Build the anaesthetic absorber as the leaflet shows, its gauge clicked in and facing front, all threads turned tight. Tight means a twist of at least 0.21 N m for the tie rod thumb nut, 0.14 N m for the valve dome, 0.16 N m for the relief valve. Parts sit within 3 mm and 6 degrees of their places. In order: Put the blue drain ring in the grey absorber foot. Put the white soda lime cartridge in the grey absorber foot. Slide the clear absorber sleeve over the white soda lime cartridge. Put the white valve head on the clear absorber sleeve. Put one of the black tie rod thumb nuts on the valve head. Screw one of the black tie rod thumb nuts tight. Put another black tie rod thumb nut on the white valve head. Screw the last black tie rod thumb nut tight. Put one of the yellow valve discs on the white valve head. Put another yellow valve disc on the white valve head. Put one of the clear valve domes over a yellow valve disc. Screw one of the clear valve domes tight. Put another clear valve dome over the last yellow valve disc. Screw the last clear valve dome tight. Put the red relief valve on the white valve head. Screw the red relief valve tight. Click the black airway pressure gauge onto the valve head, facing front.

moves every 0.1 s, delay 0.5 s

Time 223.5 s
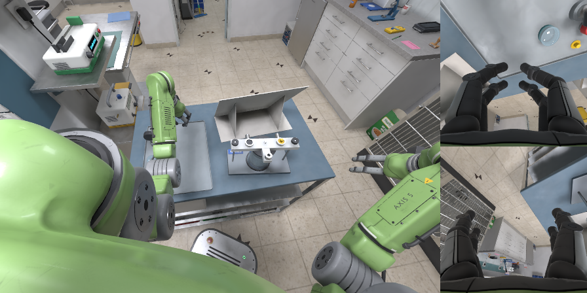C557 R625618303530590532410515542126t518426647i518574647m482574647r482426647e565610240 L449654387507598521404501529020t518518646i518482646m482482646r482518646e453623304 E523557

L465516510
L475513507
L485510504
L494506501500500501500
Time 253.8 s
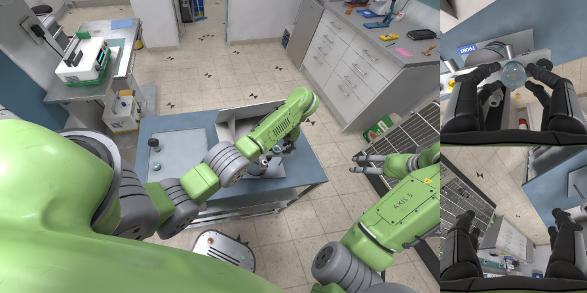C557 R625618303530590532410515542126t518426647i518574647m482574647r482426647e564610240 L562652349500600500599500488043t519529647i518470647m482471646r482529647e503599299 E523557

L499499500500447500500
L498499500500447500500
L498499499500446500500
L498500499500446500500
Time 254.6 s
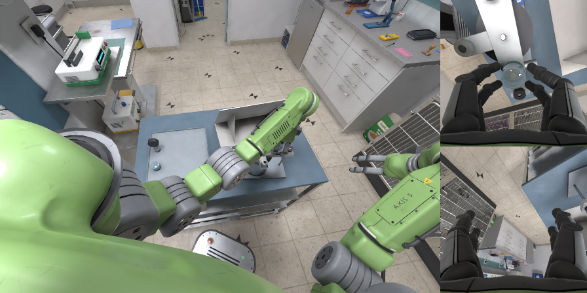C557 R625619303530590532410515542126t518426647i518574647m482574647r482426647e564610240 L562652348500600500515500599044t519530647i518470647m482471646r482530647e504606300 E523557

L498500500501446500500
L499500499500447499500
L499499499500447499500
L498499499500447500500
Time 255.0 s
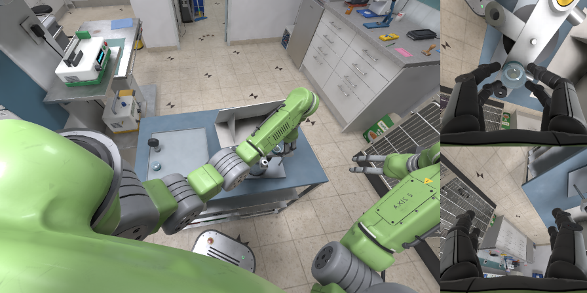C557 R625618303530590532410515542126t518426647i518574647m482574647r482426647e564610240 L562652348500600500441500581044t519530647i518470647m482471646r482530647e504609301 E523557

L498499499500447500500
L498499499500446500500
L499499499500446499500
L499499500500447500500
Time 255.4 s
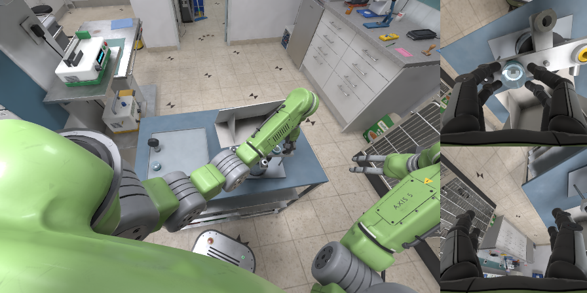C557 R625619303530590532410515542126t518426647i518574647m482574647r482426647e564610240 L562653348500600500401500516044t519530647i518470647m482471646r482530647e505612301 E523557

L498499500500447500500
L498499499500447500500
L498499499501457500500t500494500i500506500m500505500r500494500
L498499499501474500500t500489500m500510500r500489500
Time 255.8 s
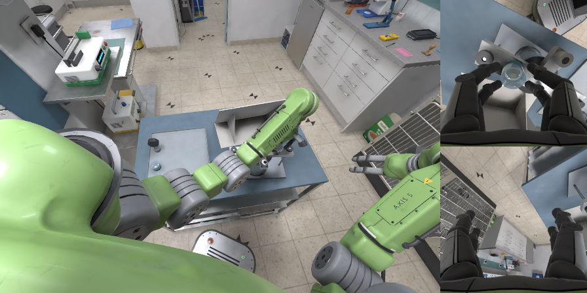C557 R625619303530590532410515542126t518426647i518574647m482574647r482426647e564610240 L562652348500600500418500442044t519530647i518470647m482471646r482530647e505614301 E523557

L498499499500489499500t500495500i500506500m500505500r500495500
Lt500495500i500506500m500505500r500494500
L498499500500500500500t500497499i500504499m500503499r500496499
Lt500492498i500510497m500510497r500490497
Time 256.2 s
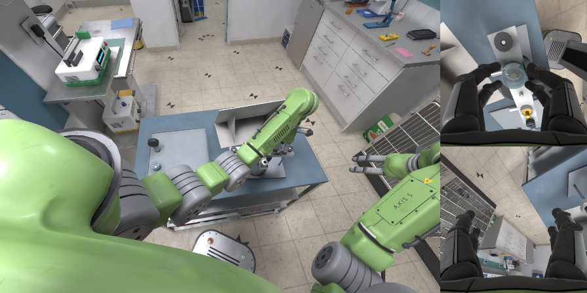C557 R625619303530590532410515542126t518426647i518574647m482574647r482426647e564610240 L562652348500600500481500402044t519530647i518470647m482471646r482530647e506615302 E523557

Lt500489496i500514494m500514495r500486494
L499499499500512500500i500513495r500486495
L499499499500534500500t499493498i500509497m500509498r500490497
L498498499500550500500t499493498i500509497m500508498
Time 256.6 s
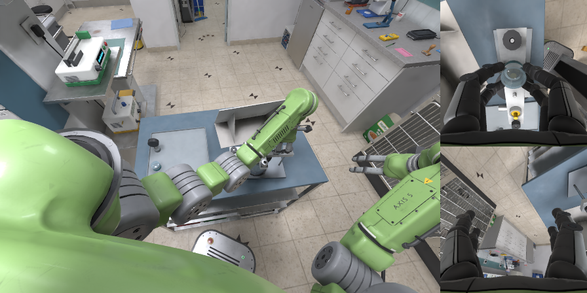C557 R625618303530590532410515542126t518426647i518574647m482574647r482426647e564610240 L562652348500600500496500400029t519522647i518477647m482478647r482522647e506616302 E523557

L498498499500556500500t499492497i500511496m500510496r500489496
L499499499500557500500t500491497i500513496m500513496r500487496
Re501501501 L499498499500557500500t500489496i500515495m500514495r500486495e498491500
L498498499500556500500
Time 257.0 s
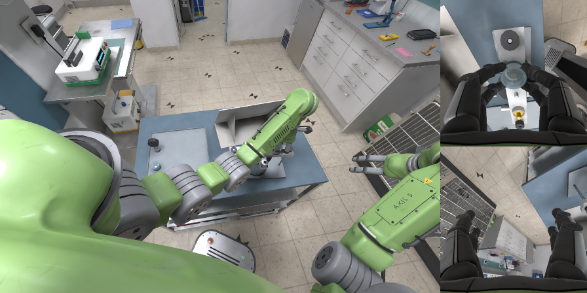C557 R625619303530590532410515542126t518426647i518574647m482574647r482426647e564610240 L562653348500600500484500401025t519520646i518480646m482480646r482520646e506616302 E523557

L498498499500556500500
L498498499500556500500t499490496
L499498499500556500500
L498498499500556500500
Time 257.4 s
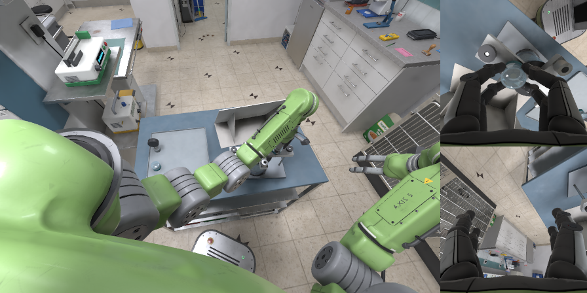C557 R625619303530590532410515542126t518426647i518574647m482574647r482426647e564611240 L562653348500600500418500443025t519520646i518479646m482480646r482519646e505615301 E523557

L498498499500556500500
L498498499500557500500
L498498499500556500500
L498498499500556500500
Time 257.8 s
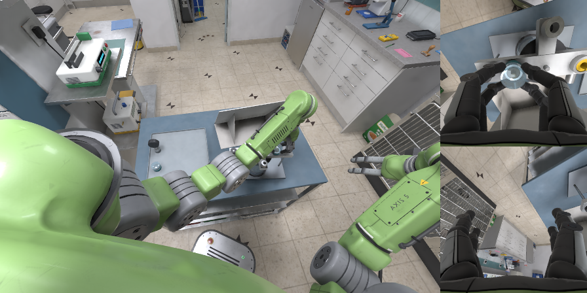C557 R625620303530590532410515542126t518426647i518574647m482574647r482426647e564612240 L562654348500600500402500521024t519520646i518479646m482480646r482519646e504614300 E523557

L498498499500557501500
L498497499500557500500
L498497499500556500500
L498498499500556500500
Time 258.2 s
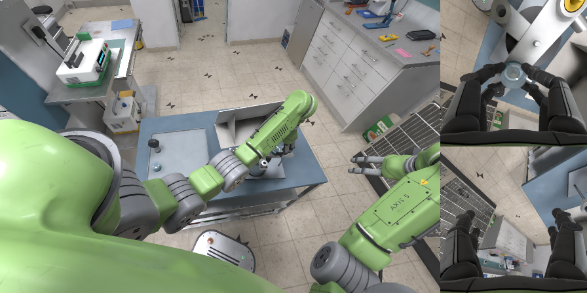C557 R625620303530590532410515542126t518426647i518574647m482574647r482426647e564612240 L562655348500600500448500586024t519520646i518479646m482480646r482519646e504612300 E523557

L498497499501557500500
L498497499500557500500
L498497499500556500500
L498497500500556500500
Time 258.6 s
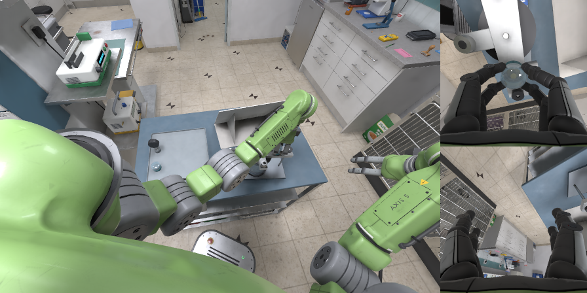C557 R625620303530590532410515542126t518426647i518574647m482574647r482426647e564612240 L562655348500600500527500596024t519520646i518480646m482480646r482519646e503609300 E523557

L498497500500557500500
L498497500500556500500
L498497500500556499500
L498497500500556499500
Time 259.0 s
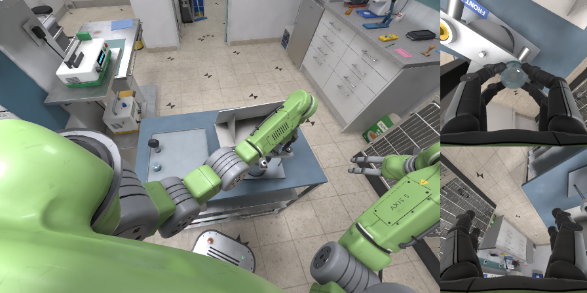C557 R625620303530590532410515542126t518426647i518574647m482574647r482426647e564612240 L562655348500600500589500546025t519520646i518480646m482480646r482519646e503606299 E523557

L498497500500556500500
L498497500501545500500t500495499i500507498m500507498r500493498
L498497500500523500500t500499500i500500501m500499500r500499500
L498497499500507500500t500501500i500499500r500501500
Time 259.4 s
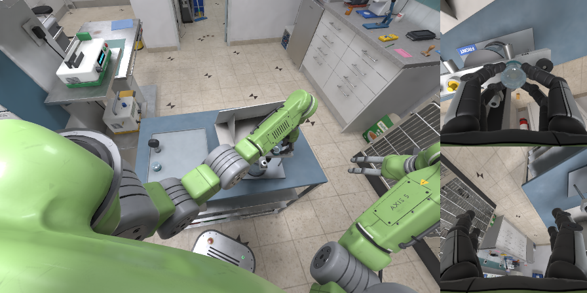C557 R625620303530590532410515542126t518426647i518574647m482574647r482426647e564612240 L562655348499600500594500467025t519520646i518480646m482480646r482519646e503602299 E523557

L499498499500502500500t500501500i500499500m500498500r500501500
L499499499500489500500t500502499i500498499m500498500r500501499
L499499499500467499500t500502499i500497499m500497499r500502499
L498499499500450499500t500507500i500492500m500493500r500508500
